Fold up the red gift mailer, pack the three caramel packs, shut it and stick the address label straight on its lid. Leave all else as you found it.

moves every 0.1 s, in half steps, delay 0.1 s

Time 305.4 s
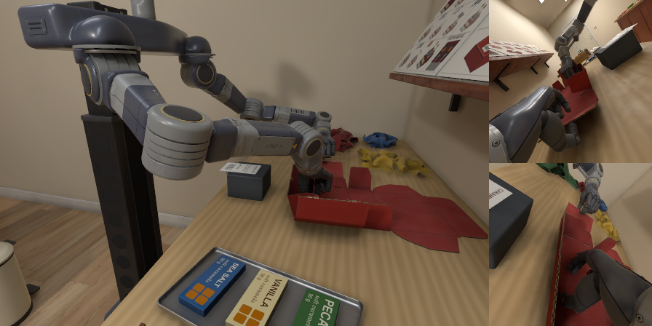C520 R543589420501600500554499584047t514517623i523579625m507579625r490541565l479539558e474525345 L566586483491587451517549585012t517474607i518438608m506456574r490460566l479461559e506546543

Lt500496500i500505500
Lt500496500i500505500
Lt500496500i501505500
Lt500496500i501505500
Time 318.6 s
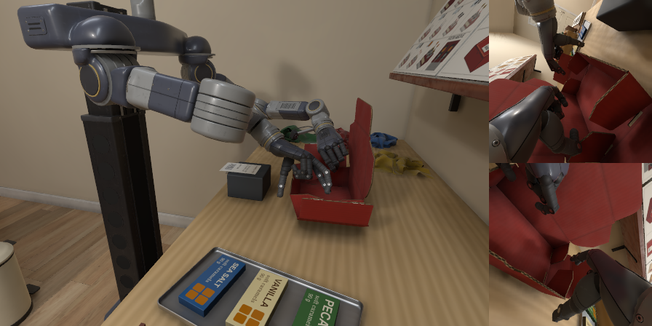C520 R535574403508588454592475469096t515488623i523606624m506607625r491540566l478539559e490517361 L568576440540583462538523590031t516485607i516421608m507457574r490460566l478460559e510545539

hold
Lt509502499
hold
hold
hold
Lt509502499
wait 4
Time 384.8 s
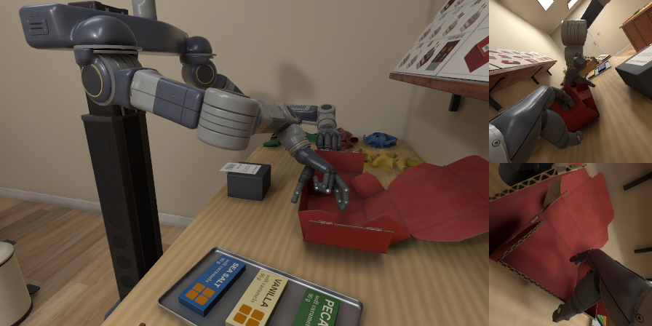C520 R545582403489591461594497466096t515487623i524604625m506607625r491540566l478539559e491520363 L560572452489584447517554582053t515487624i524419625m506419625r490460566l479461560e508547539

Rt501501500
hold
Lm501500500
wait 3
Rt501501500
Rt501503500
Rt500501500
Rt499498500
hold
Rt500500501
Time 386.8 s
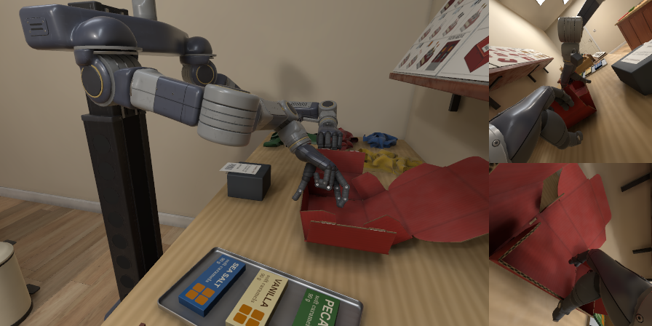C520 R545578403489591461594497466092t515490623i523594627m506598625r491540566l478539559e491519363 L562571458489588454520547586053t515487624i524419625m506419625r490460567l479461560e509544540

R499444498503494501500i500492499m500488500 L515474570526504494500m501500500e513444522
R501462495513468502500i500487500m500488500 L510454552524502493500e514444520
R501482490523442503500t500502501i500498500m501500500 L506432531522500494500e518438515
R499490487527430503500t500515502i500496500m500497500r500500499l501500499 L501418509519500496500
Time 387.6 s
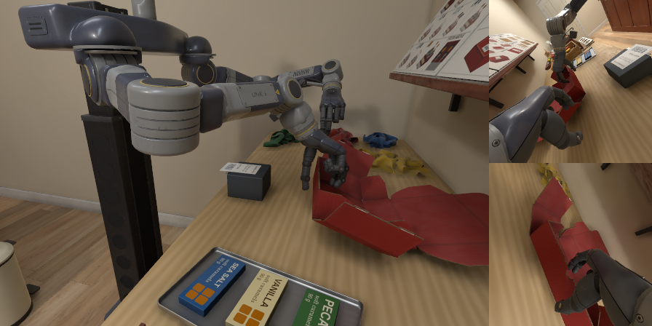C520 R547567401503598483593503536064t515501625i524580625m506581625r490540566l479539559e472515341 L565550470498598480524520595053t515487624i524419625m507419625r490460567l479461560e515522547

R496500498516428507500t500512500 L494494457497496490500
R495506499514428508500t500513500i500493499m500493499r500500499 L493492456497496488500
R491516501512430509500t501526497i499486498m500487497r500500497l500500498 L491494457497496488500
R492538502508438507500t501528495i499486498m500486497 L491494457497494490500
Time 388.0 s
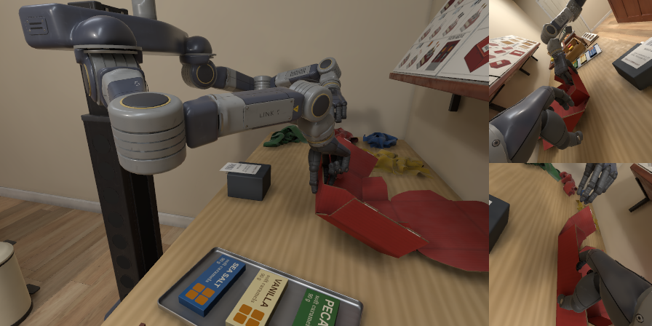C520 R546568402502600496560502580049t518512624i523576625m506576625r490540566l479539559e467520338 L565549460507597478523520595053t515487624i524419625m507419625r490460567l479461560e516522546

R495562503506452503500t496520497i500494500m500495499r500500497l501500497e520540526 L492494458497494490500
R497582502503472501500t490508499i501502501m500505501r500500497e510542522 L497498474
R497584502t490500500i502505501m500508502r500500497l501501498e500542516 L500500493499500498500
R484558505t496493502i501504501m500505502r500500497l500500498 L498498501
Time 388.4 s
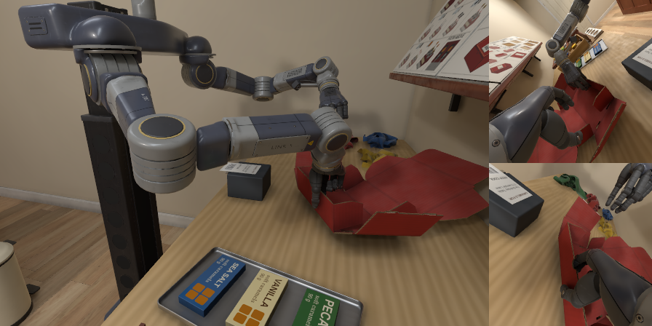C520 R545582402499600500536500593026t518529622i523570625m506570623r490540562l479539556e469529343 L564548453512597477521520596053t515487624i524419625m507419625r490460567l479461560e517523544

R474526506t498487502i501508501m500507502r499501504l500500503
R469508506l500500503
R480502505i500506500l500500503
R492500502m500502500r500500502l500500502
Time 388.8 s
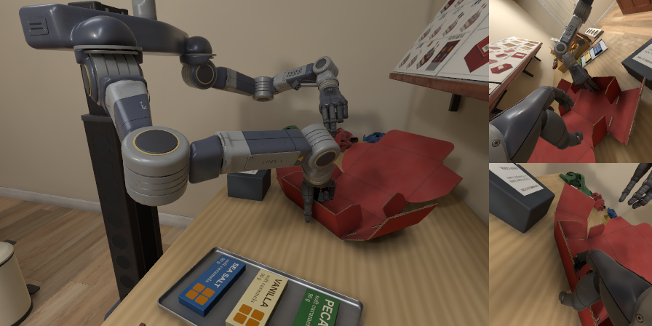C520 R540588404500600500535500594047t515516625i524579626m506578626r490540565l479540558e466534343 L564548453513596477521520596053t515487624i524419625m507419625r490460567l479461560e517523545

hold
Ri500499500 L498500501
hold
R492498502
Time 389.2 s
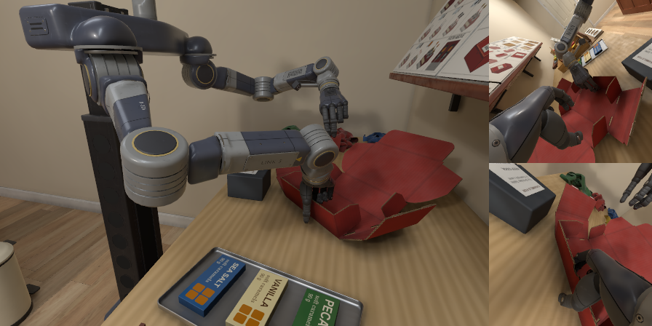C520 R540588404500600500535500594050t515515625i524580625m506579626r490540566l479540559e465534343 L564548453512597477521520596053t515487624i524419625m507419625r490460567l479461560e517523544

R486498504 L498498501
R475498505502498499500 L498498501499500498500
R464498509
R459498510
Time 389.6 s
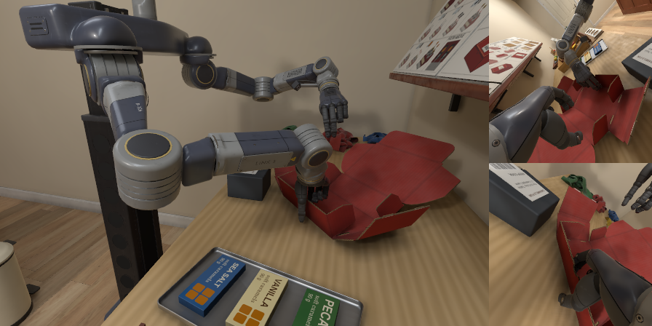C520 R536588405500600500535500594050t515515625i523579626m506579626r490540566l479540559e463534342 L564548453513596477521520596053t515487624i524419625m507419625r490460567l479461560e517523545

R461498509
R472500507
R484500505e494494494
R499498494500510500500i501498500
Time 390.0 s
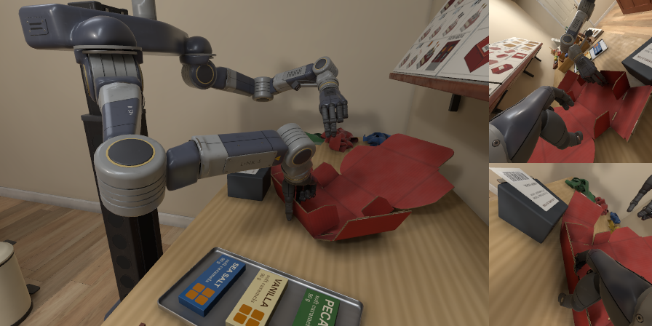C520 R529588407501600500535499594050t516514625i523580626m506579626r490540566l479540559e458536339 L564548453513596477521520596053t515487624i524419625m507419625r490460567l479461560e517523545

R515498478498526501500
R525496467500534500500t499501500
R528496468500536500500t499500500i500500499
R526496469500536500500i500501500
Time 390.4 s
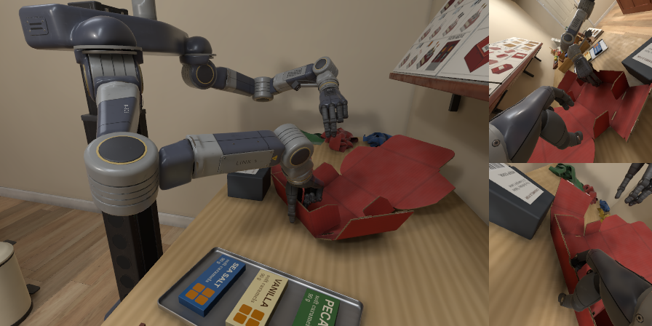C520 R533588401500600500553500585049t515515625i524578626m506579626r490540566l479540559e456535338 L564548453513596477521520596053t515487624i524419625m507419625r490460567l479461560e517523545

R526494469500536500500e496488493
R517496478500524500500
hold
R500498500499502498500
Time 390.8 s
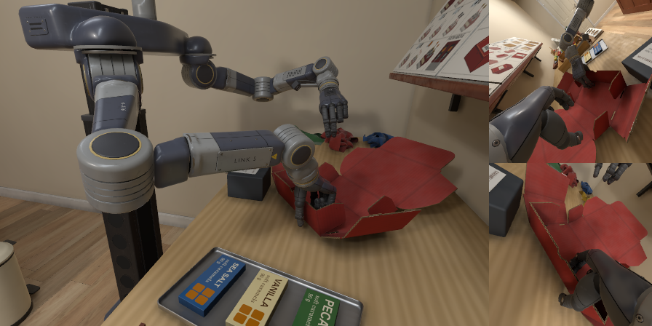C520 R538587396500600500570500572049t515515625i524579626m506579626r490540566l479540559e455533337 L564548453513596477521520596053t515487624i524419625m507419625r490460567l479461560e517523545

R498498501
hold
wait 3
R496498500 L498498501
hold
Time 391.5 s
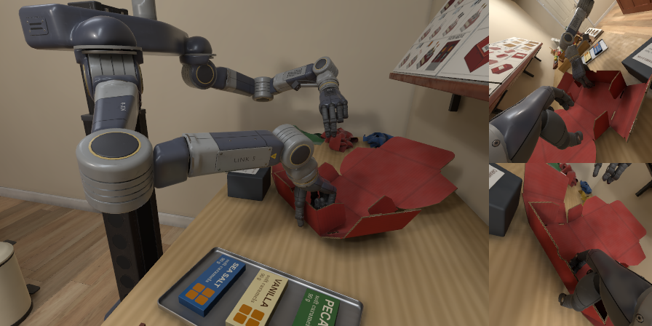C520 R538587396500600500570500571049t515515625i524579626m506579626r490540566l479540559e455533336 L564548453513596477521520596053t515487624i524419625m507419625r490460567l479461560e517523545

R497498502 L498498501
hold
hold
hold
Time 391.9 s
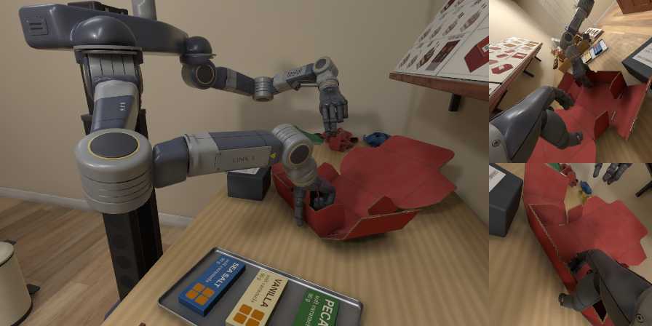C520 R538587396500600500570500572049t515515625i524579626m506579626r490540566l479540559e454533336 L564548453513596477521520596053t515487624i524419625m507419625r490460567l479461560e517523545

Lt500504501i499495502m499507497
Lt500512501i496486501m498525484
Lt500520500i495483500m499535465
Lt500520498i494483498m501528457
Lt500514497i495488497m501513467
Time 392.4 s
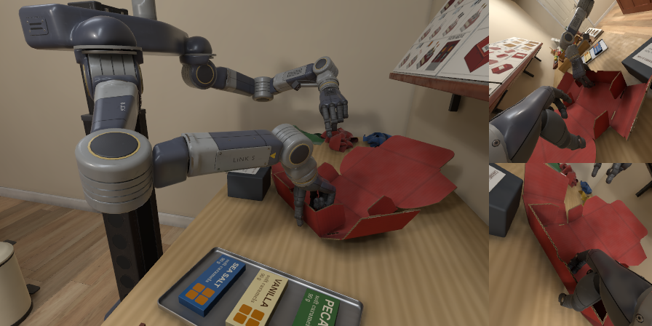C520 R538587396500600500570500572049t515515625i524579626m506579626r490540566l479540559e454533336 L564548453513596477521520596061t515502625i519404626m505450601r490460567l479461560e517523545

Lm501501485
Lt500503499m500500493
hold
Lm500501498
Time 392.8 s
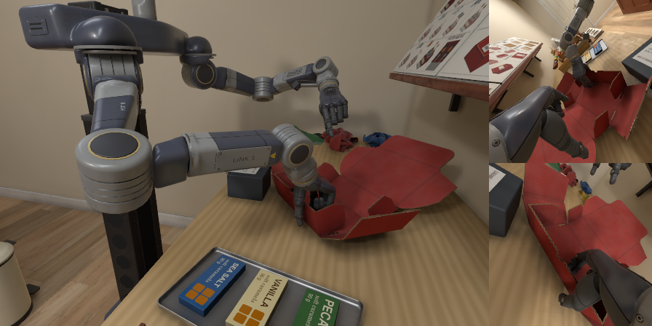C520 R538587396500600500570500572049t515515625i524579626m506579626r490540566l479540559e454533336 L564548453513596477521520596070t515512623i515399625m506456576r490460567l479461560e517523545

hold
hold
hold
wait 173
R496494500498514497500t500505500i500495500m500495500 Lt500488502i499507501
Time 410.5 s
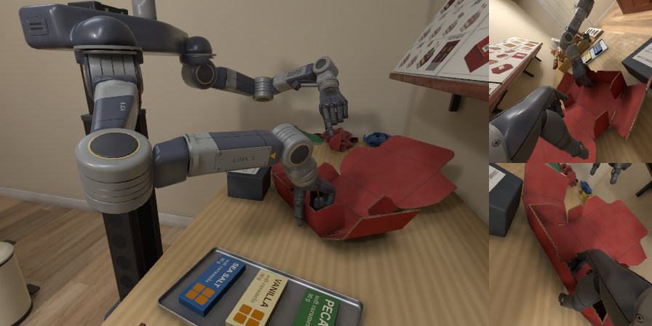C520 R538587396500600500570500572049t515515625i524579626m506579626r490540566l479540559e454533336 L564548453513596477521520596071t515513623i515396624m506456575r490460567l479461560e517523545

R494488501498528492500 Lt500483501i499512501
R491486501496532489500t500505500i500494500m500494500 Lt500484498i500512501
R490488503496530489500t500505500i500494500m500494500 Lt500488492
R493488504496530489500t500504500i500494500m500494500 Lt501488485i501507491
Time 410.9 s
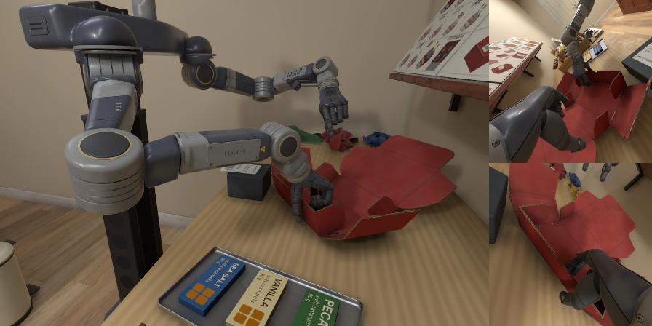C520 R537585396505600497581497559040t515519625i524574626m506574626r490540566l479540559e451533335 L564548453513596477521520596050t515497624i515408626m506456575r490460567l479461560e517523545

R493488504495532491500t500505500i500494500m500494500e496516505 Lt501491486i500509486
R492488502495532491500t500505500i500494500m500494500e498520508 Lt500495491i500509483
R495488503496530489500t500505500i500494500m500494500e498528513 Lt500495496i500503497r500500499
R496492500498520492500t500505500i500494500m500494500 Lt501491497i501507500m500500497r500500497l500499498
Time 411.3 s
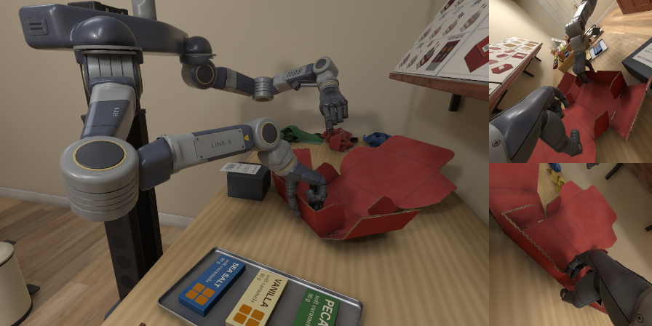C520 R536583397512599492592492538027t515524625i524567626m506567626r490540566l479540559e449536336 L564548453513596477521520596032t516485609i515420613m506456575r490460567l479461560e517523545

Rt500506500i500494500m500494500 Lt500500501i500501499m500500499r500500499l500500499
Rt500506500i500494500m500494500 Lt500503500i501501494m500500501r500500501l501500500
Rt500506500i500494500m500494500 Li500497495m500500502l500500501
Rt500506500i500494500m500494500 Lm500500501l500500501
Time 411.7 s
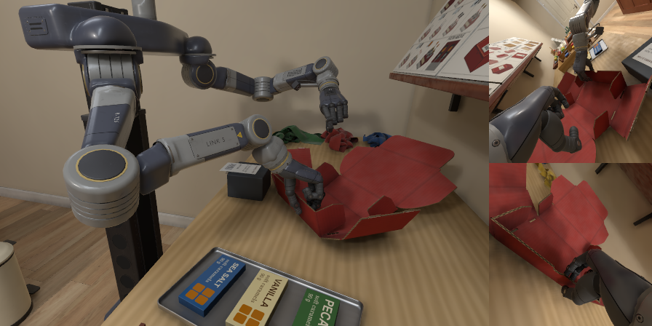C520 R536582397514598490595489530014t515531625i524560626m506559626r490540566l479540559e449539337 L564548453513596477521520596028t516482608i516423610m506456573r490460565l479461559e517523545

Rt500506500i499493500m500494500
Rt500506499m500495499
Rt500502499i499498499m500499499
Rt501512496i499494497m500495497r500500499l500500499
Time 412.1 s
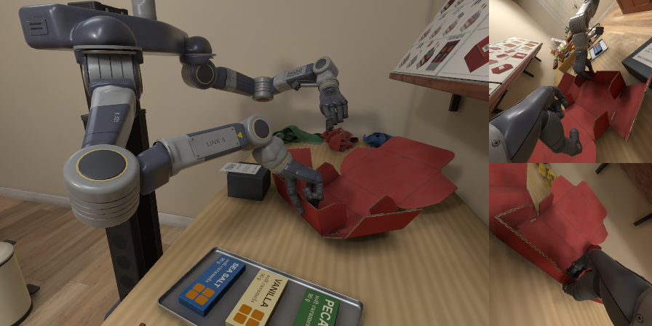C520 R536582397514598490595490530001t515536625i524553626m506553626r490540566l479540559e449539337 L564548453513596477521520596031t516485607i516421608m506456575r490460566l479461560e517523545

Rt503524490i497489495m499490494r500500497l500500498 L499500498
R497498502500502500500t505535482i496483492m498484491 L502504483499500498500
R493498504500508500500r500500497l501500497 L505510465497500495500
R488500507500514500500t505534482i497483492m498485491r500500497 L508512458496500493500
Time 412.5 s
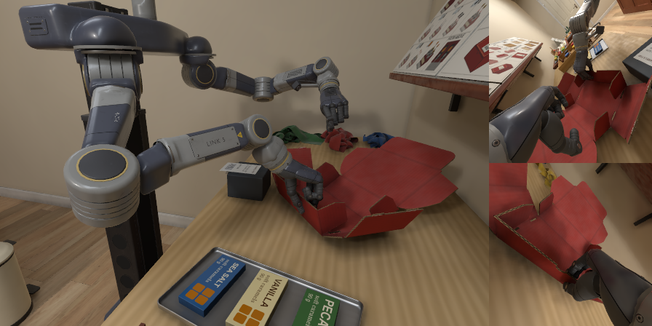C520 R535582397514598490595490530000t515538624i522551625m507551624r490540564l478540558e449539337 L565549452514596476521521596031t516485607i516421608m506456575r490460566l479461560e517524544

R484500509500520500500l501501498 L508512458496500493500
R480500514500526500500i498483492r500500497l500501498 L508512458496500493500
R479500515500530500500l500500498 L508512458496500493500e513504474
R477500516498534501500 L508512458496500493500e513504474
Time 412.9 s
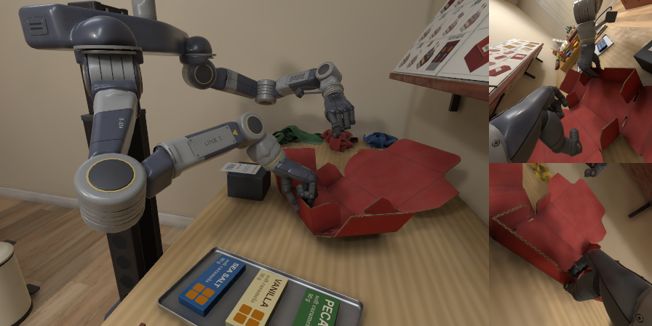C520 R532582399512599488598490515000t514539624i521551625m507551624r490540561l479540555e450544340 L567552442518595473522522595031t516485607i516421608m506456575r490460566l479461560e520526538

R475500517498536501500t505534482i496485492r500501497l500501498 L508510458496500493500e512508472
R475498517500534500500 L508512458496500493500e510508473
R479498515500532500500 L508512458496500493500
R480500514500528500500i494488494m498483490r500501499l500501498 L508512458496500493500
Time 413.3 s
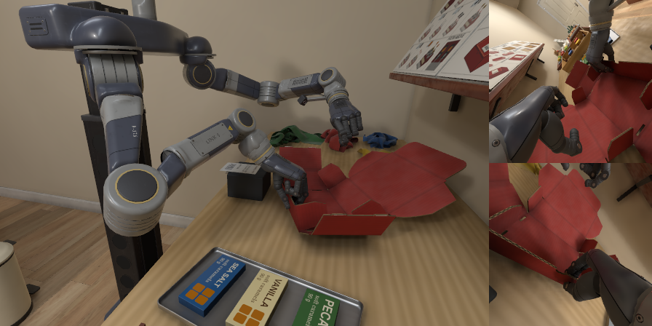C520 R527582402509599485599489489000t515539624i525549624m507552625r490541558l478541552e455550347 L570554433522593471524524594031t516485607i516421608m506456575r490460566l479461560e523527532

R483500510498522501500 L508512458496500493500
R488498507498516501500e521504516 L508512458496500493500
R491500505500510500500i501484492r499501499e515500510 L508510463496500493500
L503506477497500495500
